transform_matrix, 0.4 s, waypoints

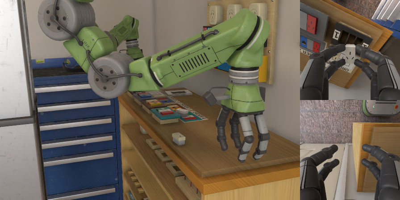R 367 -394 98, 0 0 -100, -3 100 0, 50, tips 18 -33 146, 18 33 147, -18 34 146, -18 -34 147. L 383 518 93, 9 -12 -99, -37 92 -14, 18, tips 18 17 146, 18 -16 146, -18 -17 146, -18 17 146. Base. Camera -21 -991 391, 28 93 -25, 95 -30 -2
right matrix: -0.999 -0.034 -0.001 0.367 -0.034 0.999 -0.001 -0.394 0.001 -0.001 -1.000 0.098; gripper: 0.050; thumb: 0.018 -0.033 0.146; index: 0.018 0.033 0.147; middle: -0.018 0.034 0.146; ring: -0.018 -0.034 0.147
left matrix: -0.926 -0.366 0.095 0.383 -0.376 0.919 -0.116 0.518 -0.045 -0.143 -0.989 0.093; gripper: 0.018; thumb: 0.018 0.017 0.146; index: 0.018 -0.016 0.146; middle: -0.018 -0.017 0.146; ring: -0.018 0.017 0.146
base: 0.000 0.000 0.000

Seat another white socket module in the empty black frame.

right matrix: -0.999 -0.034 -0.001 0.367 -0.034 0.999 0.001 -0.395 0.001 0.001 -1.000 0.098; thumb: 0.018 -0.033 0.147; ring: -0.018 -0.033 0.147
left matrix: -0.994 -0.008 0.110 0.369 -0.023 0.990 -0.138 0.533 -0.108 -0.140 -0.984 0.084; gripper: 0.003; thumb: 0.018 0.009 0.143; index: 0.018 -0.004 0.141; middle: -0.018 -0.005 0.142; ring: -0.018 0.006 0.142
